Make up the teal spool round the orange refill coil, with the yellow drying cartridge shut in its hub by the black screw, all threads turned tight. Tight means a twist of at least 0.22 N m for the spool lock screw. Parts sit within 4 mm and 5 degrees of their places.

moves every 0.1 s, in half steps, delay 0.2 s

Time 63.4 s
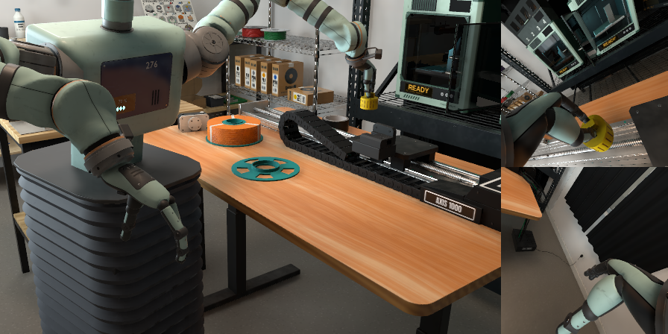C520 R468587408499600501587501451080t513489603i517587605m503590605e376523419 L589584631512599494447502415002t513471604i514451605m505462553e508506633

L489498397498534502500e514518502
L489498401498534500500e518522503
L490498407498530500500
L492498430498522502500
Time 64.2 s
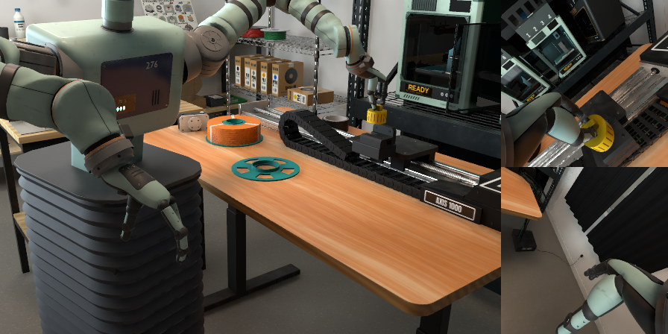C520 R468587408499600501587501451080t513489603i517587605m503590605e376523419 L586584594508599489418501443002t513471604i514451605m505462553e513511633

hold
hold
hold
L498498502
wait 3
B497500503
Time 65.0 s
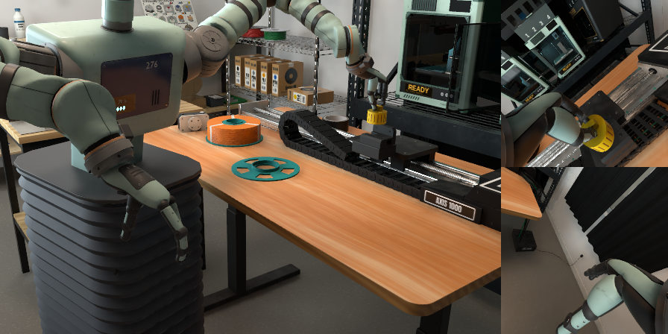C520 R468587408499600501587501451080t513489603i517587605m503590605e376523419 L586584593508599488418500443002t513471604i514451605m505462553e513511633

B488499511
L495496503500502498500 B476497524
B465495536
B454493546
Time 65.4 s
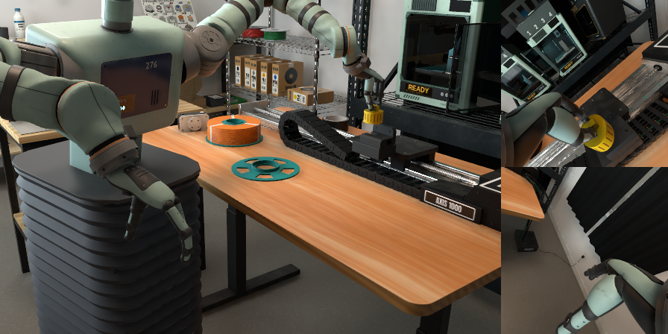C520 R469588411499600501588502453080t513489603i517587605m503590605e376523420 L583585599508599489419500441002t513471604i514451605m505462553e510511636

B446492554
B442491560
B439490563
B439490562
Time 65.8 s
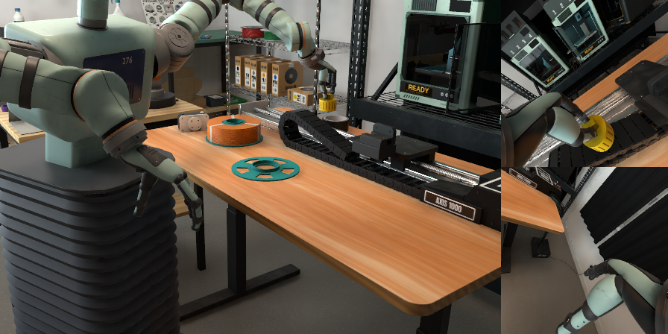C520 R469587432499600500594501467080t513489603i517587605m503590605e376523425 L553584635511599490428501430002t513471604i514451605m505462553e479510658

B442491559
B448492553
B456493544
B467495534
